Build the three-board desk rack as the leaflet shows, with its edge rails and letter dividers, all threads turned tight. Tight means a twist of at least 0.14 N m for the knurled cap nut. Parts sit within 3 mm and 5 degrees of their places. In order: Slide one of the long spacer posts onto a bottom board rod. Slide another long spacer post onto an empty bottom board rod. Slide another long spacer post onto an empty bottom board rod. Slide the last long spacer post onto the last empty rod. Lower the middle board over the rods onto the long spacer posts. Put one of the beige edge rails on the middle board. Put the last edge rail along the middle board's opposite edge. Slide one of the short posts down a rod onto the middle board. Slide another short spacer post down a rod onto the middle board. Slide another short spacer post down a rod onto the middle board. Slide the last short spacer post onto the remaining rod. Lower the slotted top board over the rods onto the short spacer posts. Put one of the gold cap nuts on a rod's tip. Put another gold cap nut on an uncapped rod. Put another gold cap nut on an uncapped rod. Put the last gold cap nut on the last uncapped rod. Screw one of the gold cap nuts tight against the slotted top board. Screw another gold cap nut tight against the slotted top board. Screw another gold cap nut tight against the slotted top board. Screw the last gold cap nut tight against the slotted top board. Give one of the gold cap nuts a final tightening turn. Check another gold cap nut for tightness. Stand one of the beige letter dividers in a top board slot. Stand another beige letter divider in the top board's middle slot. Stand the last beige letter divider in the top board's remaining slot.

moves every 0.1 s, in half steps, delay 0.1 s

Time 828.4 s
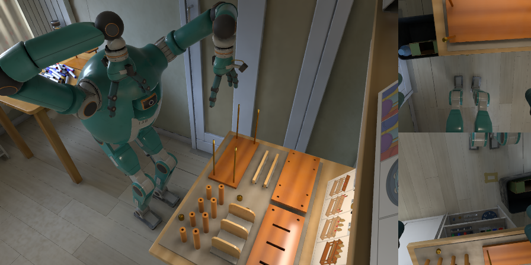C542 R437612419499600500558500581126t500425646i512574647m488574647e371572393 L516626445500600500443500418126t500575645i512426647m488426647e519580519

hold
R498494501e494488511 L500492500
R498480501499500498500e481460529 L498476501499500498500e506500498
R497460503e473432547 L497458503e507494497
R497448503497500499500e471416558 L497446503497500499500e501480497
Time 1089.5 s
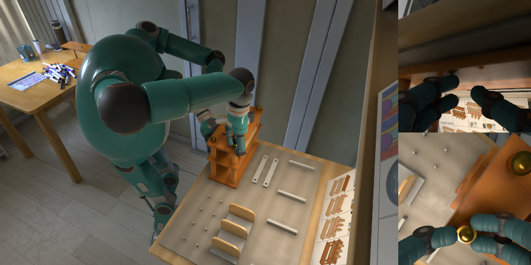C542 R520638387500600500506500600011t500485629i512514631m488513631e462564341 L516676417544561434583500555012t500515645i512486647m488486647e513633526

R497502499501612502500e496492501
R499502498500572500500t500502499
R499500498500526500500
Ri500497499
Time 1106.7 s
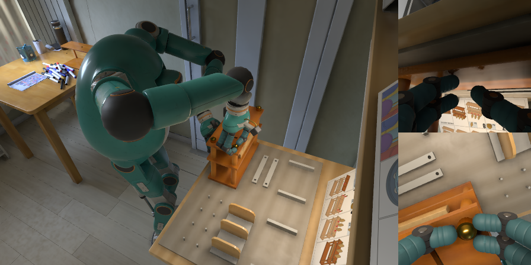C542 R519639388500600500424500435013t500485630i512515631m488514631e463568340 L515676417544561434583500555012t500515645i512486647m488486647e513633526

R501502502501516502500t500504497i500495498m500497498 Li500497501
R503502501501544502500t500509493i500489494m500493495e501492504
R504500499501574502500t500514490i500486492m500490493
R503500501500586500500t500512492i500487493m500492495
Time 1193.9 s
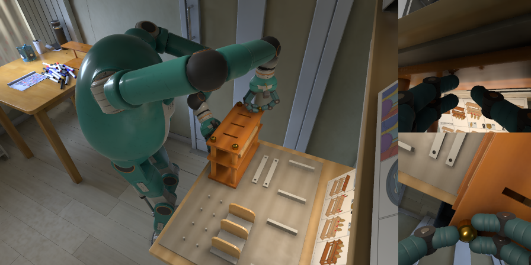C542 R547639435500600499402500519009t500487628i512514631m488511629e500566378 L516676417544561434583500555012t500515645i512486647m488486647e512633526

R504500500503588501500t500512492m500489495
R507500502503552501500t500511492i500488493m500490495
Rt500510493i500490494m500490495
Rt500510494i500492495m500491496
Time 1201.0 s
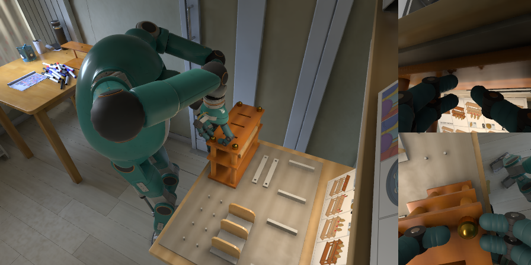C542 R504639397500600500423500563027t500478630i512521630m488522631e459567339 L515675418544562435583500555014t500515645i512481648m488486647e512634528

Rt500499500 L482470548i500504499e478538549
Rt500499500 L486482542i500506498e482532541
Rt500500499 L495492521i500506498e489516521
R502496499500494500500t500501500 Li500504499
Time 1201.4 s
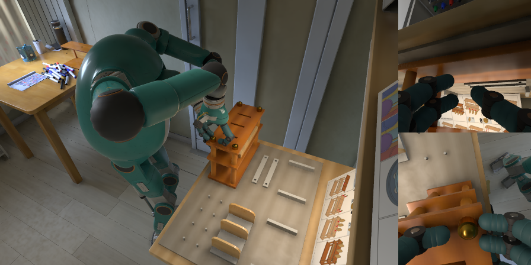C542 R504639397500600500423500563027t500477630i512521630m488521631e458567339 L512670426543562434583500555013t500515645i512483647m488486647e509640535

R502492499500488500500
R500482500500464500500
R501472502499434498500
R501464502499408498500
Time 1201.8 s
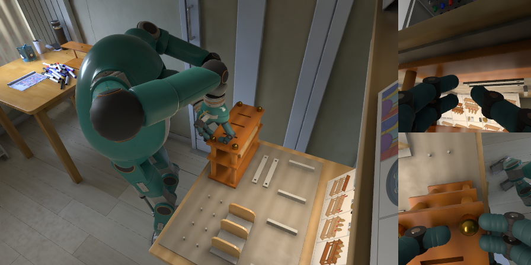C542 R504636397500600500412500547026t500478629i512521630m488521631e458566339 L512670426544562435583500555012t500515645i512486647m488486647e509640535

R501458502499394498500e497488503
R499468503500418500500
R500484500498462501500
hold
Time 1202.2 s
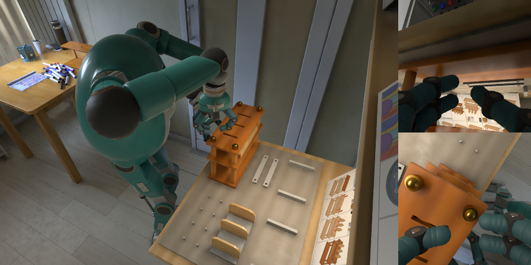C542 R504629398500600500401500487026t500478629i512521630m488521631e457565339 L512670426544562435583500555012t500515645i512486647m488486647e509640535

R500502500500500500500
hold
R500500500500500500500
R500500500
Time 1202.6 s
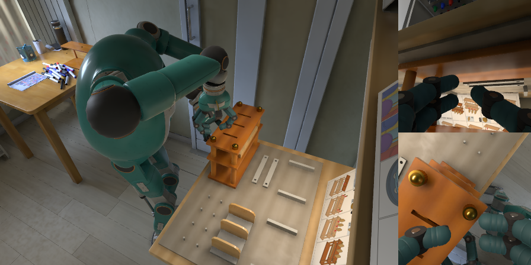C542 R504628398500600500401500485026t500478630i512521630m488521631e457565339 L512670426544562435583500555012t500515645i512486647m488486647e509640535

Rt500499501i500500501
Rt500492507i500507507m500507507
Rt500477516i500524516m500524516
Rt500462516i500537516m500537516
Rt500459509i500541509m500541509
Rt500472502
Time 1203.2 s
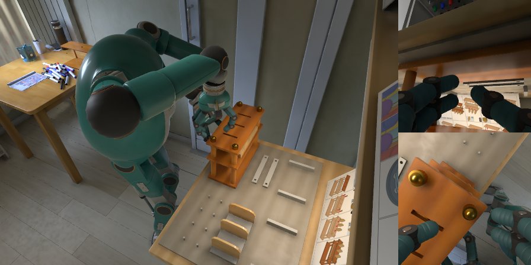C542 R504629398500600500401500486083t500450647i512550648m488549648e457565339 L512670426544562435583500555012t500515645i512486647m488486647e509640535

Rt500482498i500516499m500516499
Ri500508498m500508498
hold
R503500497500498500500t500505500i500496499m500496499 L500496506t500505500i500495500m500495500
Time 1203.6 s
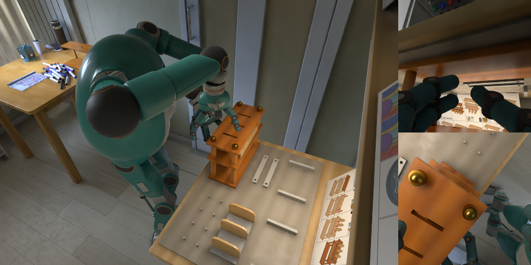C542 R504629398500600500401500486126t500425646i512572647m488572647e457565339 L512670426544562435583500555012t500515645i512486647m488486647e509640535

R508496482500492500500t500512500i500488500m500488500 L502486533504506500500t500513500i500487500m500486500
R512492465500484500500t500512500i500488500m500488500 L505472564508510503500t500521500i500479500m500479500e512450566
R516490457500480500500t500510499i500489500m500489500 L508460593512514504500t500526500i500474500m500474500e512422594
R519492454498480501500t500507500i500489500m500489500 L509452608515518505500t500527500i500472500m500472500e504400612
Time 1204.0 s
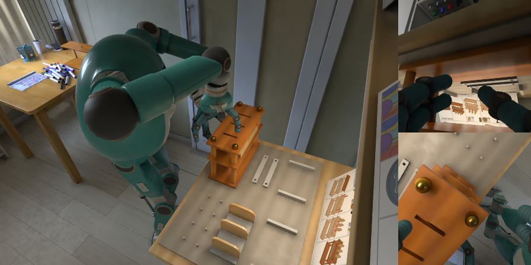C542 R506627393500600500403500478107t500437646i512561647m488561647e454566338 L513666436540565435586499551042t500530646i512471647m488471647e511630548

R520492452498478501500t500505500i500489500m500489500 L509444612517520506500t500526500i500472500m500472500e491384615
R522492446498476501500t500505500i500489500m500489500 L507434607519520505500t500528499i500472499m500476499e477370607
R520498445498476501500t500506500i500489500m500489500 L502418595522522507500t500525499i500480500m500476499e468360589
R519506450498476501500t500508500i500489500m500488500 L499404580522526507500t500516499i500486499e463362566
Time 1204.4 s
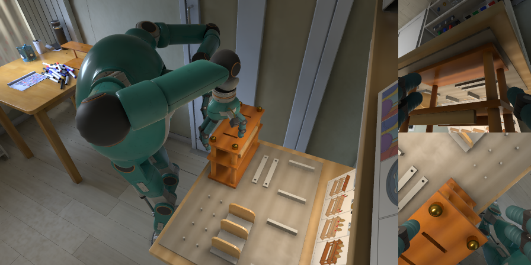C542 R511626382499600499408499462087t500444646i512549647m488548647e452568336 L514653459528574439592496538108t500564646i512437647m488439647e506604570

R517518459498478501500t500509500i500488500m500488500 L492392557523526508500i500492499
R514526465498478501500t500509500i500488500m500488500 L490384540523526508500
R513534467498476501500t500509500i500488500m500488500 L488402524520522507500
R514544465498476501500t500509500i500488500m500488500 L490430512515516505500
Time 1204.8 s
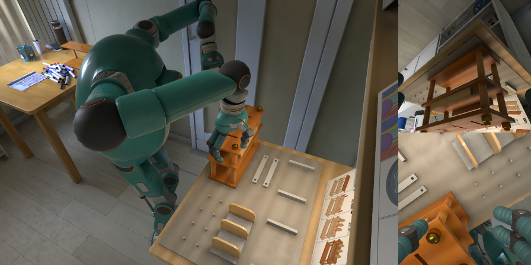C542 R514630374498600499416497446064t500454646i512535647m488535647e451570335 L512631471514584448598497521126t500575645i512427646m488426647e501583575

R515552462498474501500t500509500i500488500m500488500 L495462504
R515556462497470499500t500511500i500488500m500489500 L498488501503504501500
R515558462497470499500t500512500i500494500m500494500
R515558462498470501500t500513500i500495500m500496500
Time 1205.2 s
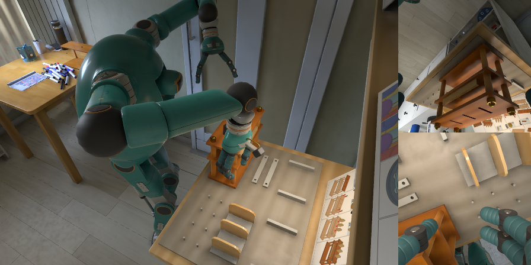C542 R518641366497600497429496430038t500466646i512521647m488521647e452573334 L510624472509587451599498515126t500575645i512426646m488426647e501580574

R515558460498470501500t500513500 L502500499
R514558463498472501500t500505499i500495499m500495499
R512550470497478499500t500511496i500490497m500490497
R507542480499484498500t500503500i500500499m500499500e509506501
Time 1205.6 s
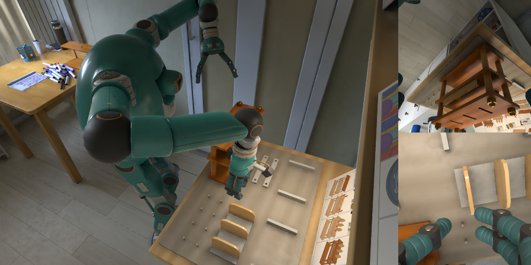C542 R521654358497600496445495417022t500478646i512517647m488517647e455576334 L511624472509587452599498515126t500575645i512426646m488426647e501580574

R505536485500488500500i500503501m500503501e510502503
R506528489500490500500
R502520493t500499500
Ri500501500m500501500
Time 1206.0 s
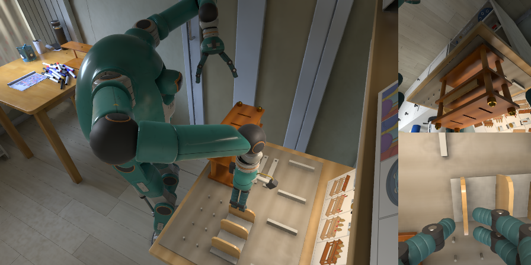C542 R522661355497600496452495412019t500481646i512518647m488518647e457577334 L511624472509587452599498515126t500575645i512426646m488426647e501580574

R500500500
hold
R500504500
R500524500
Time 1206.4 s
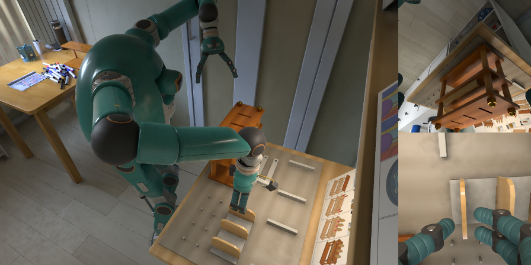C542 R522661355497600496452495412020t500481645i512518647m488518647e457577334 L511624472509587452599498515126t500575645i512426646m488426647e501580574

R498544501
R500550500
R500542500
R500524500
